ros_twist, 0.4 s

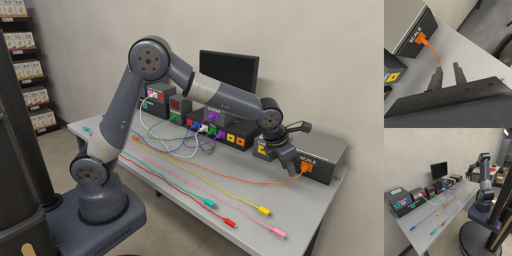R 479 -428 107, 38 -27 -89, -60 -80 -2, 29. Base. Camera -187 -618 551, 67 60 -44, 67 -74 0

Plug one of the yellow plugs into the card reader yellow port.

twist: {linear: {x: -0.186, y: 0.026, z: -0.018}, angular: {x: 0.00, y: 0.03, z: -1.07}}
gripper: {position: 0.029}
cmd_vel: {linear: {x: 0.000, y: 0.000}, angular: {z: 0.000}}
